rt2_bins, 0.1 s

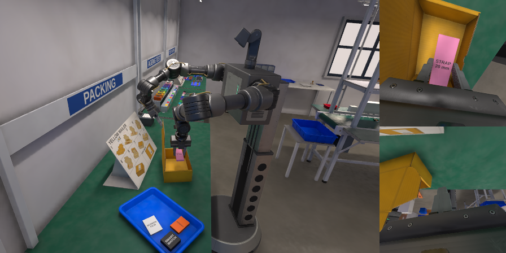R 523 -150 193, -53 19 -83, -11 -98 -15, 0. L 436 107 127, 0 -24 -97, -100 1 0, 43. Base. Camera 611 1115 774, -20 -89 -42, -98 18 8

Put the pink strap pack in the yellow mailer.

0 128 128 128 128 128 128 255 127 124 125 128 128 128 159 128 128 128
